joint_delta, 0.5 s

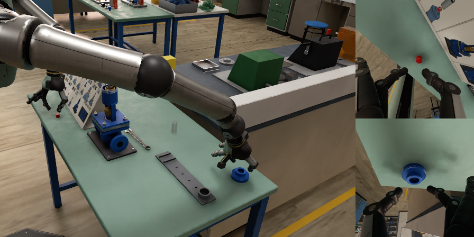R joints 80 40 -120 50 -25 12 10, 747 -418 64, 47 12 -87, -26 97 -1, 52, tips 0 -36 145, 23 102 129, 0 34 146, -23 101 131. L joints 77 66 -115 124 -61 -15 -82, 302 291 52, -14 -9 -99, 70 -71 -4, 29, tips 0 24 145, 23 -100 131, 0 -22 146, -23 -103 129. Torso joints 789. Base. Camera -8 -1039 778, 51 70 -50, 83 -56 7

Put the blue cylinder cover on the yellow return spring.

R496495501491502501500501t500500500i500500500m500500500r500503498 L500500500500500500500501t500501500i500497497m500500500r500501500 B500500500
